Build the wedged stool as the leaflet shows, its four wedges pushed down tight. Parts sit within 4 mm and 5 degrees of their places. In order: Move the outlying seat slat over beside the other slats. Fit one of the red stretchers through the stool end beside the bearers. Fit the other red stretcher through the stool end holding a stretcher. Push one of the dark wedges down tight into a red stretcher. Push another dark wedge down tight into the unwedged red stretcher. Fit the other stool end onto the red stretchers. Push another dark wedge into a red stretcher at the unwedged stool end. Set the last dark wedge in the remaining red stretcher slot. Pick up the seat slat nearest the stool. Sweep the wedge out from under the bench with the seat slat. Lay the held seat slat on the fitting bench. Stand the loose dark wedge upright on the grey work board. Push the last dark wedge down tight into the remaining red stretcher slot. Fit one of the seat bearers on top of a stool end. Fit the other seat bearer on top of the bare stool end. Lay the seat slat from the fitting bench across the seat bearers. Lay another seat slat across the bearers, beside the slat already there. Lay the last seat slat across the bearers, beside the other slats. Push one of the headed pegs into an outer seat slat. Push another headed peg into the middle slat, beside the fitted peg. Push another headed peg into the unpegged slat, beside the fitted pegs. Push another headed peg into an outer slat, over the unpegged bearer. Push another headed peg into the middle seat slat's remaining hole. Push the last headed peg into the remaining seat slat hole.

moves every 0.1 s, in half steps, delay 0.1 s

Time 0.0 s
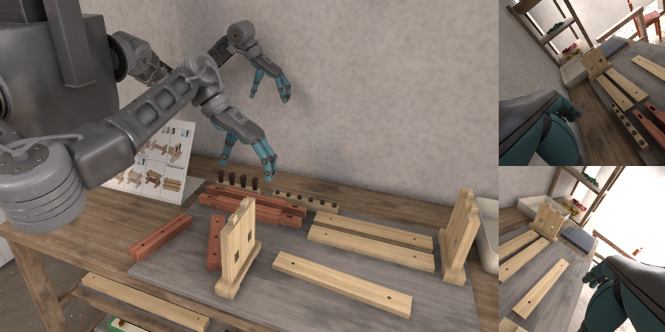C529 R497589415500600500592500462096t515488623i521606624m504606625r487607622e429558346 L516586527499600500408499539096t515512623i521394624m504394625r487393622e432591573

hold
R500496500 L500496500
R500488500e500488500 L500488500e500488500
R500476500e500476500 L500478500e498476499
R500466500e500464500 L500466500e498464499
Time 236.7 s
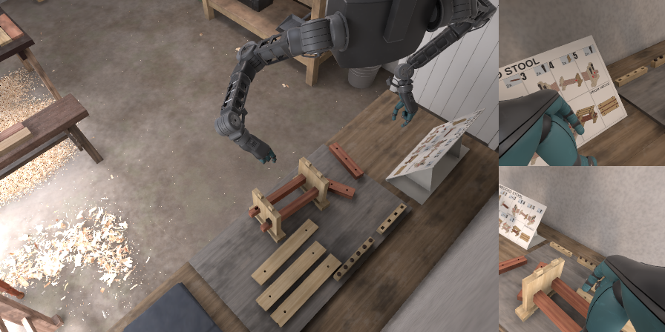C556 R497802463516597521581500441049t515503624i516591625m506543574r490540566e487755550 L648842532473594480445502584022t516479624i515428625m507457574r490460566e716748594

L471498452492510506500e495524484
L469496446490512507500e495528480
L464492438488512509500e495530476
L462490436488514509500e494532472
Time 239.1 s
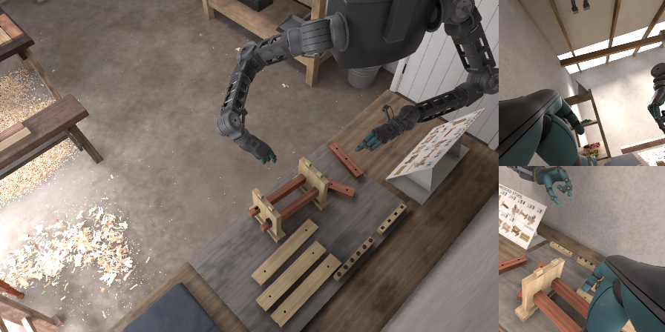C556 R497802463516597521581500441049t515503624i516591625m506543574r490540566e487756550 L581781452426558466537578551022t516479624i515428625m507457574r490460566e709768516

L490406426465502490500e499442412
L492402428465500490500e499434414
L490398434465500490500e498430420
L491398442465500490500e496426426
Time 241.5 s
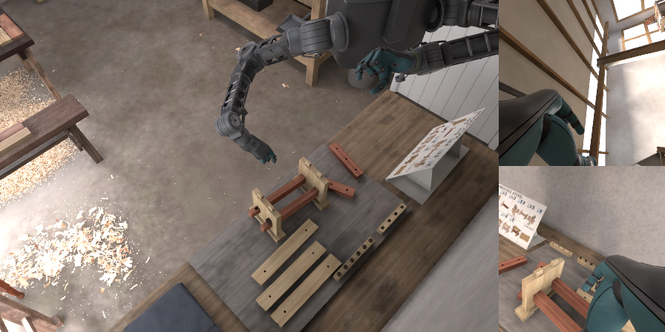C556 R497802463516597521581500441049t515503624i516591625m506543574r490540566e487756550 L564674426446507416573555458022t516479624i515428625m507457574r490460566e695675479

L491470513488498497500e489466513
L491474511490500497500
L492478508492500496500
L494482508494498496500
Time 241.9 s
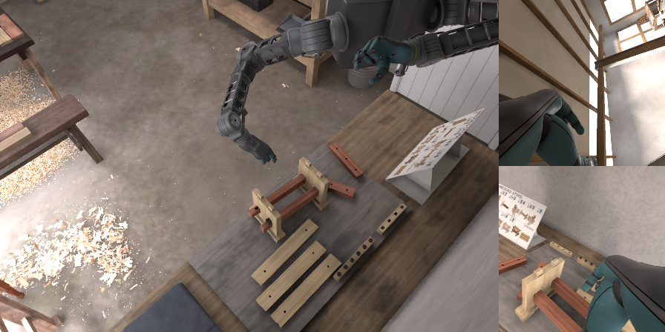C556 R497802463516597521581500441049t515503624i516591625m506543574r490540566e487756550 L562669429447502415574549454022t516479624i515428625m507457574r490460566e693670481

L496488506496498498500
L496494504496500500500
hold
hold
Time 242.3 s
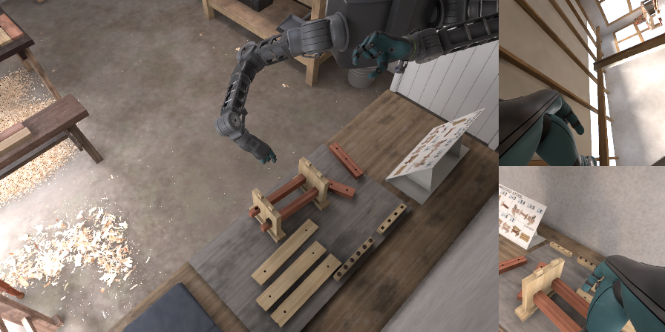C556 R497802463516597521581500441049t515503624i516591625m506543574r490540566e487756550 L561667429447500415575547454022t516479624i515428625m507457574r490460566e692668482

hold
B501498499
B504492496
B509483491
B514475486
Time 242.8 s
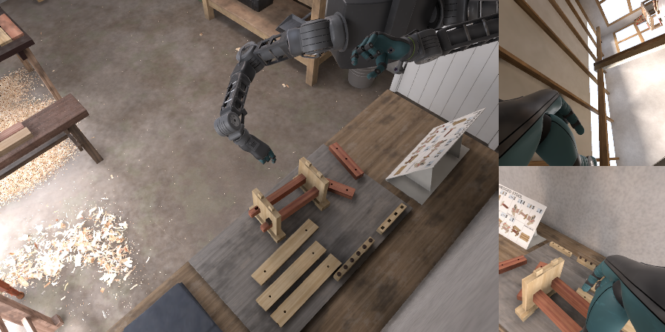C556 R495802462516596521580500440049t515503624i516591625m506543574r490540566e484756549 L559667428447500415574547453022t516479624i515428625m507457574r490460566e689668478

B519467481
B524460478
B528454474
B532449471
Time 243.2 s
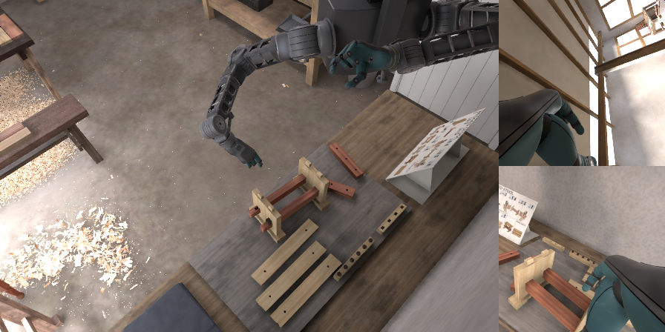C556 R475802455517597520576500435049t515503624i516591625m506543574r490540566e472756544 L537667418441500419571547448022t516479624i515428625m507457574r490460566e672668460

B535446469
B539444467
L500498500 B542443466
B544443465
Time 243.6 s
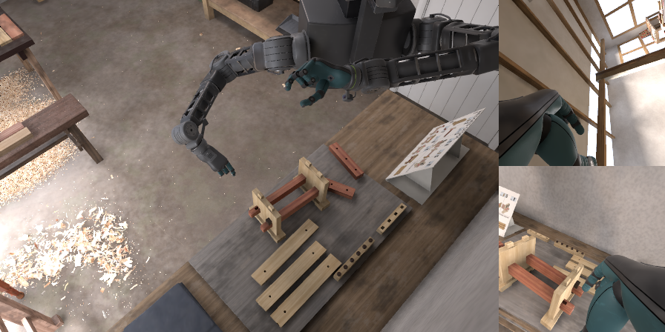C556 R452802448519597518571500429049t515503624i516591625m506543574r490540566e454756535 L511667405435500424567547442022t516479624i515428625m507457574r490460566e645668433

B544444466
B545447467
B544451468
B542455470
